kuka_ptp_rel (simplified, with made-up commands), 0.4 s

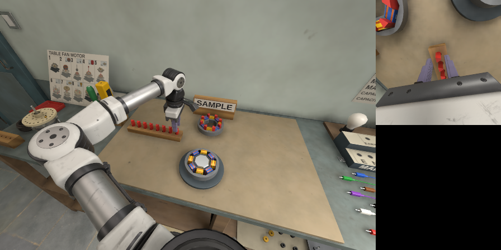R joints -71 99 87 98 81 91 63, 725 191 86, 1 1 -100, -100 0 -1, 30. Torso joints 605. Base. Head 14 43. Camera 251 20 552, 71 18 -68, 24 -97 0

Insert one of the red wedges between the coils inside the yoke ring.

PTP_REL {A1 -0.16, A2 -0.77, A3 0.88, A4 0.26, A5 0.86, A6 -0.81, A7 -0.44}
GRIP(0.5)
